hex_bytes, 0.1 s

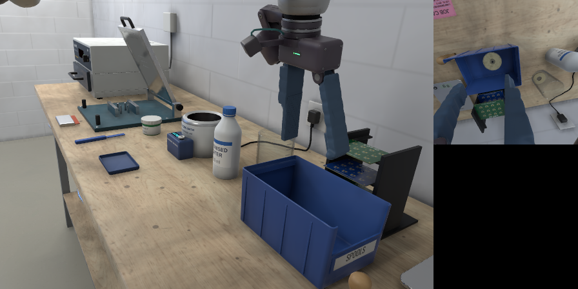R 153 210 602, 7 99 12, -52 -7 85, 99. Camera 416, 2 37 93, 100 -4 0

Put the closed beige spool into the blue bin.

done
